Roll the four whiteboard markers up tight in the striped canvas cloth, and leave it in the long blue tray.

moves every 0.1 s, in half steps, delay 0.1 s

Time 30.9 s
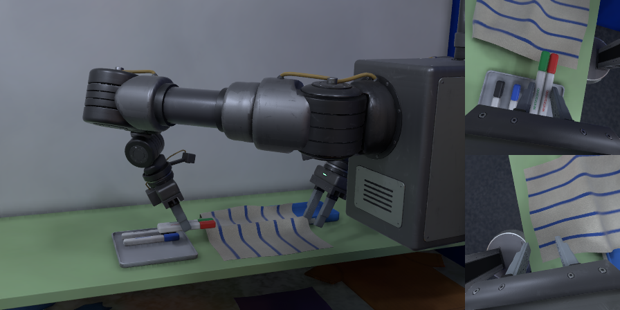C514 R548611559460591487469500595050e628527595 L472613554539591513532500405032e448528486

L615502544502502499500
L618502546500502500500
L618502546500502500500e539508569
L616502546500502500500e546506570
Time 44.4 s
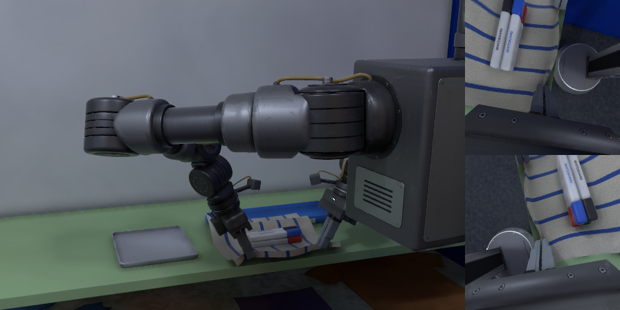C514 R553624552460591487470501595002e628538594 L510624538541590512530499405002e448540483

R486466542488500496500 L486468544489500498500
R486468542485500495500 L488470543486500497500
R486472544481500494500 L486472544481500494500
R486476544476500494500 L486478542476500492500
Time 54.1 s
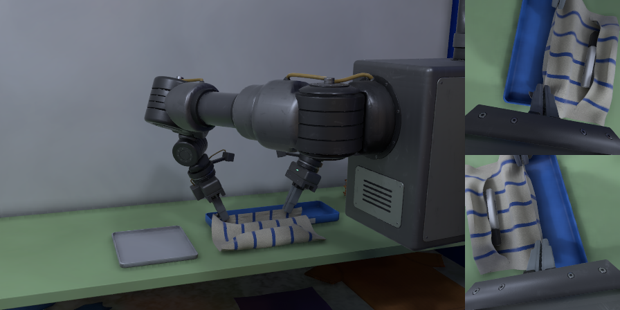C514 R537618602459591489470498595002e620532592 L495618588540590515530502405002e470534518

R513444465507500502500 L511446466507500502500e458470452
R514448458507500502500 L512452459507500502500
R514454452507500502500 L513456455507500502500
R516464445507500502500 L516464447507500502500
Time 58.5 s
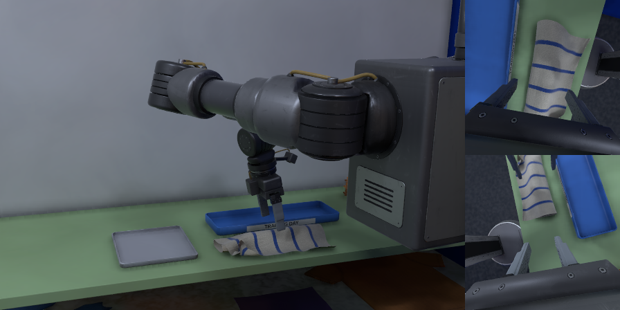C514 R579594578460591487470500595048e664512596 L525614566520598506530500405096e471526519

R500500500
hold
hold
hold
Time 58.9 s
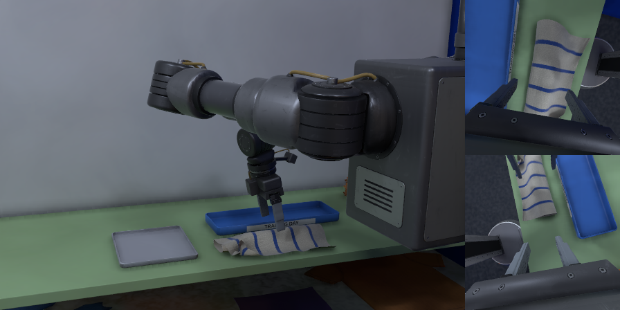C514 R579594578460591488470500595051e664512596 L525614566520598506530500405096e471526519

L500518500
R500500500 L499538503
L499552503
L500548504
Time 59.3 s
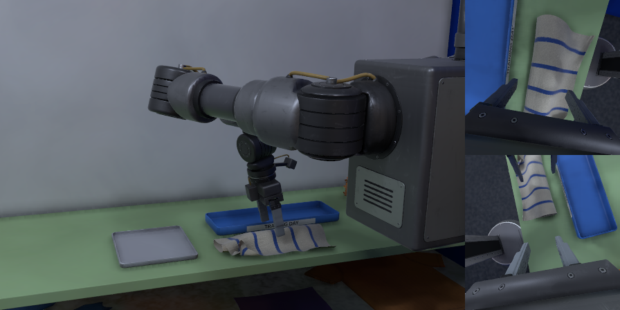C514 R578594577460591488470500595051e664512596 L524619566520598506530500405096e471529520

L501538502
L500528500
L500514500
hold
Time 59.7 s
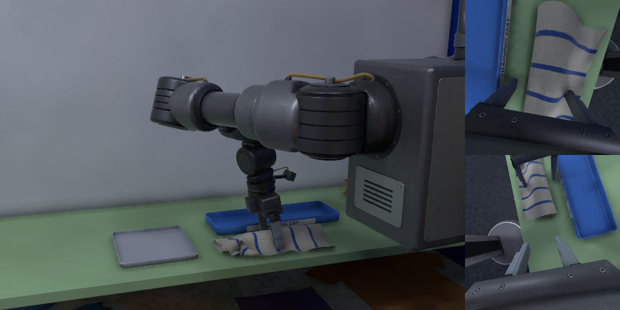C514 R578594578460591488470500595051e664512596 L524626566520598506530500405096e472534520

hold
L500500500500500500493
hold
hold
L499500498500500500493
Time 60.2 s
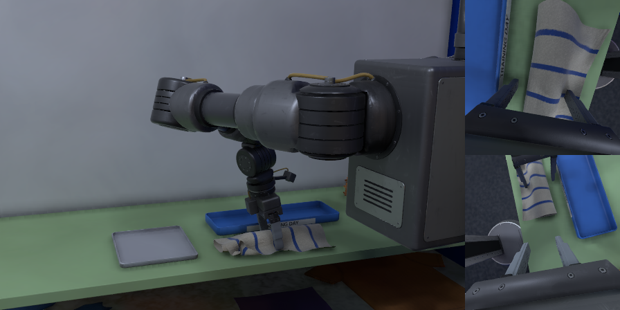C514 R578594578460591488470500595051e664512596 L524626566520598506530500405089e472535520

hold
L500500500500500500493
hold
L500500500500500500493
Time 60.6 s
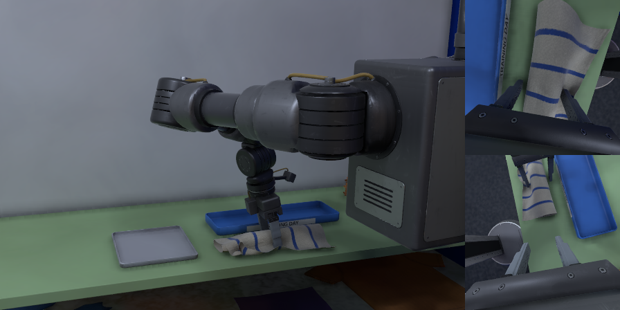C514 R578594578460591488470500595051e664512596 L524626566520598506530500405076e472535520

hold
L500500500500500500493
hold
L500500500500500500493
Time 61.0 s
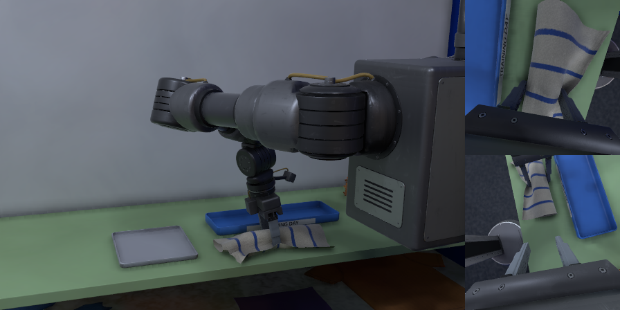C514 R578594578460591488470500595051e664512596 L524626566520598506530500405062e472535520

hold
L500500500500500500493
hold
L499502503500500500493
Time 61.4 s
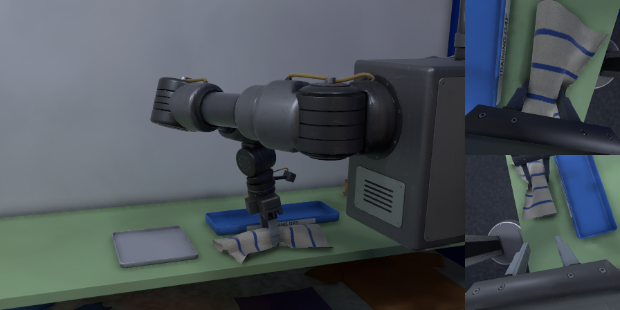C514 R578594578460591488470500595051e664512596 L524626566520598506530500405052e472535520

hold
hold
L500504500502500499493
L500504500503500501504
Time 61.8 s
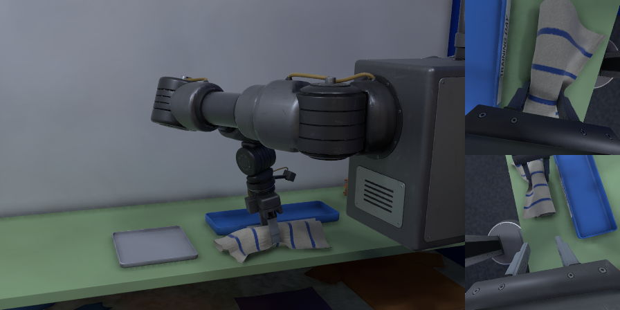C514 R578594577460591488470500595051e664512596 L524626566520598505530499405050e472535521

hold
L499504503500500500500
hold
hold
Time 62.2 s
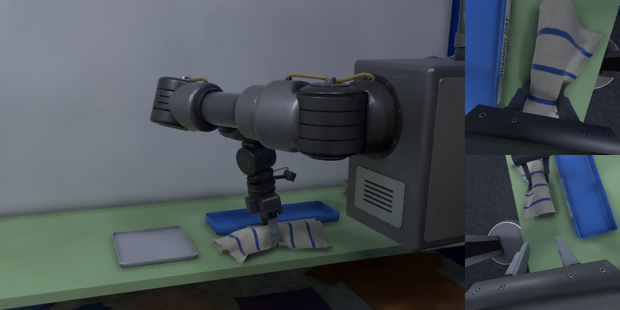C514 R578594577460591488470500595051e664512596 L524626566520598506530500405049e472535520

hold
hold
L500484500
L500462500e496466500
L499436503
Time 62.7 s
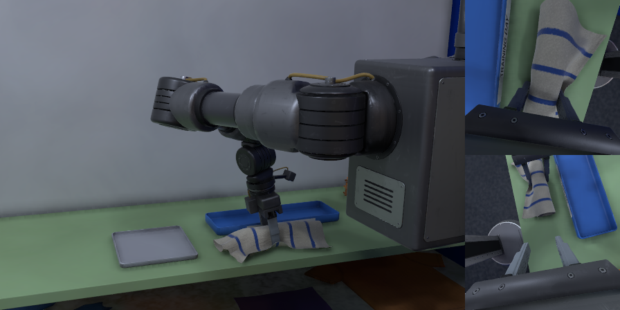C514 R578594577460591488470500595051e664512596 L524626566520598505530499405049e472534520

L501422502
L501418508
L501422521500498500500
L499442554503498501500
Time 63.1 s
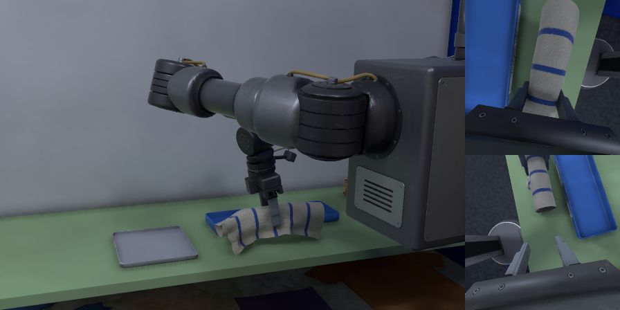C514 R578594578460591488470500595051e664512596 L524611567520598506530500405049e471524519

L502464585505498502500
L501484604505498502500
L504494612507496502500
L502498613507496502500e579498552
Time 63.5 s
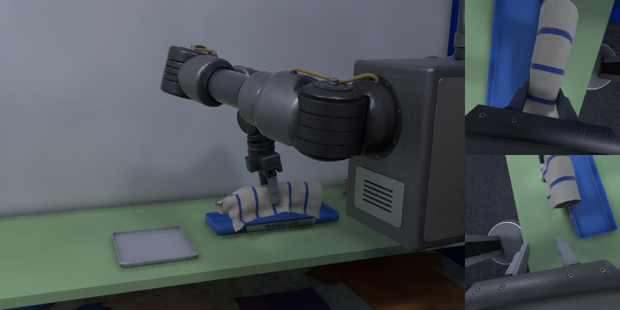C514 R578594578460591488470500595051e664512596 L524603581519598508531502405049e479519525

L502500613508496504500e591502554
L498508603508498504500e596510550
L500520590507498502500
L497538565505498502500
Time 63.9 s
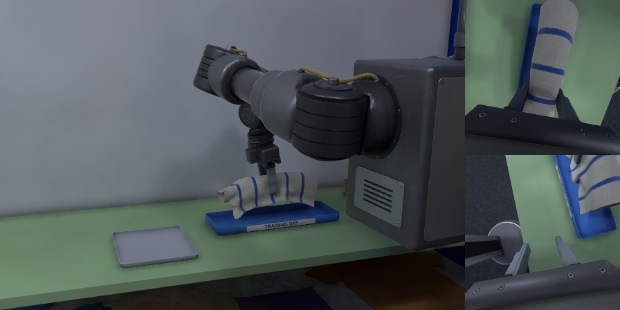C514 R578594578460591488470500595051e664512596 L524603603518598512533506406049e496520536

L495554538
L497562514
L499560498497500499500
L506548483495500498500
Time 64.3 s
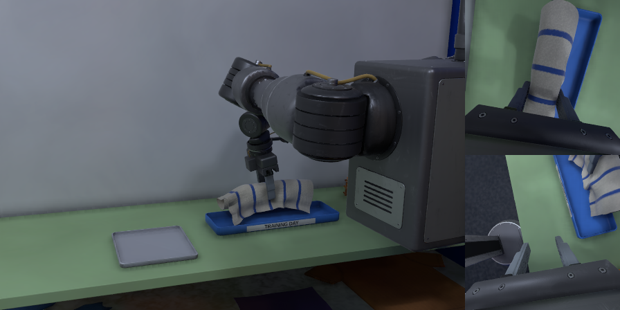C514 R578594578460591488470500595051e664512596 L524612612517597514534508406049e507528541

L510540469492500496500
L512534463490500497500
L511530466490500497500
L510526475
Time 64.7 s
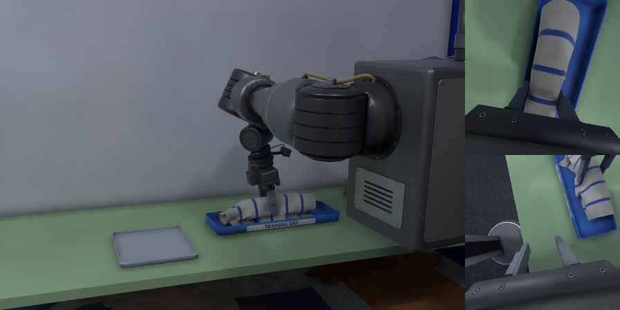C514 R578594578460591488470500595051e664512596 L525621607519598510534503406049e506533540

L507520485497500499500
hold
hold
hold
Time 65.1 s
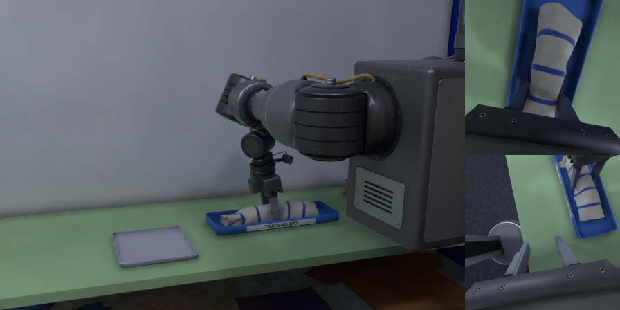C514 R578594578460591488470500595051e664512596 L527624604520598507534500406049e505535540

hold
L499504498500500500513
hold
L497504499
L497498499
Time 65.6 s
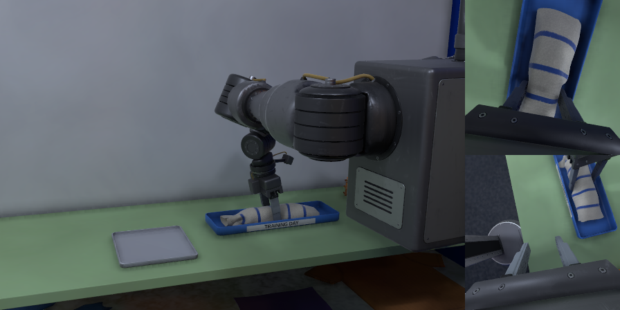C514 R578594578460591488470500595051e664512596 L527625603520598507534500406062e505536540

L495480498
L492462496
L490446497
L489442493
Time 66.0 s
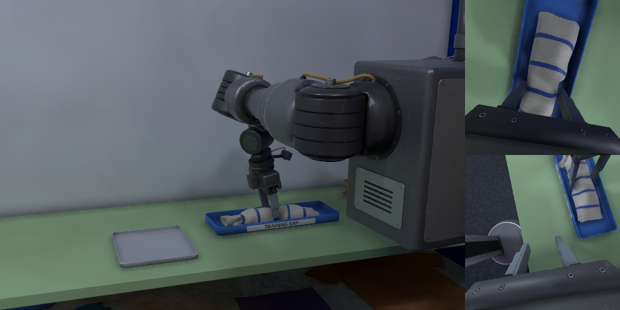C514 R578594578460591488470500595051e664512596 L526620603520598507534500406062e503533539

L483442483499500498500
L479446467500500496500
L469452439502500493500e402466449
L462458416504500488500e378470426
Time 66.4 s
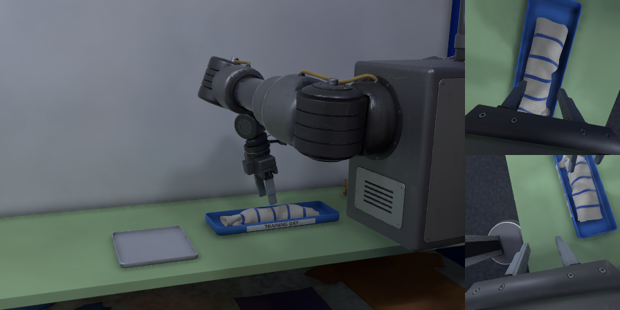C514 R579594578460591487470500595051e664512596 L523609599521597508534500406062e495526536

L459460402503500486500e376482414
L460462398503500486500e383488405
L460460400503500486500
L460464400503500486500
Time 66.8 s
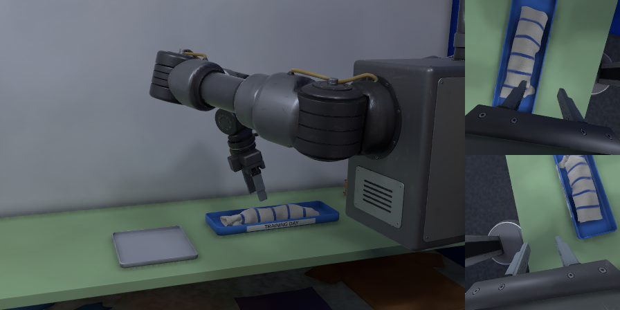C514 R578594578460591488470500595051e664512596 L516602582528595511534500406062e472521520

L461462401503500486500
L462466405503502486500
L469472424502502489500
L479480444502500493500
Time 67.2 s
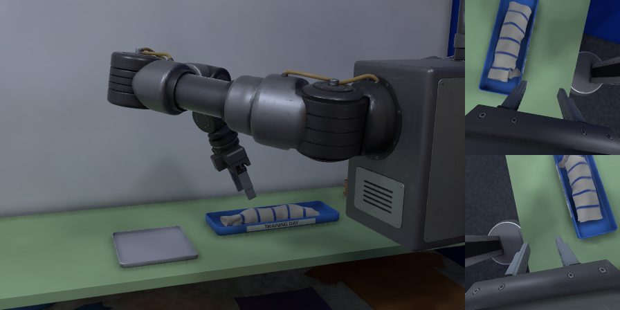C514 R578594578460591487470500595051e664512596 L508595563537592514534500406062e455521499

L489488470500500496500
hold
hold
hold
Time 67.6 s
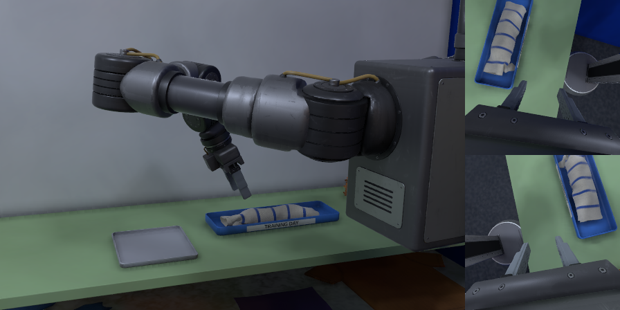C514 R578594578460591488470500595051e664512596 L505592556540590515534500406062e451521490

hold
hold
hold
hold
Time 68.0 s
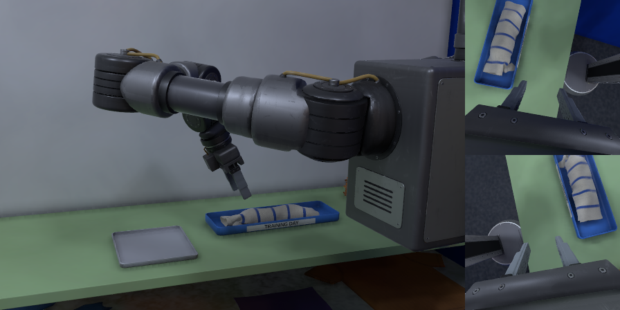C514 R578594578460591488470500595051e664512596 L505592556540590514534500406062e451521490

hold
hold
hold
hold
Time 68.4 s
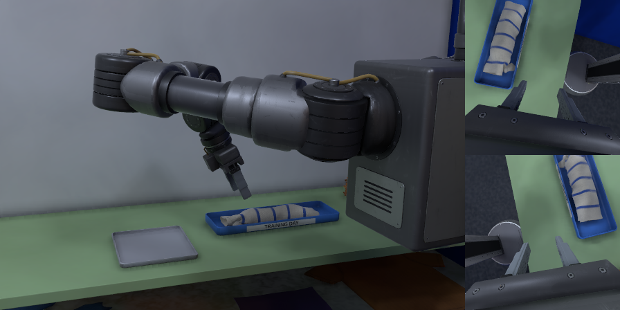C514 R578594578460591488470500595051e664512596 L505592556540590514534500406062e451521490

done
